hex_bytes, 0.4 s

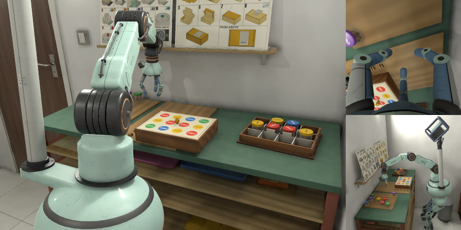R -117 428 1375, -5 100 5, 96 3 27, 56, tips 0 -36 146, 31 18 147, -31 18 147. Base. Camera 535, -2 37 93, 100 5 0

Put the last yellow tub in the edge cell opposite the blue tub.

80080080080080080099F800800800800800800800800800800883800
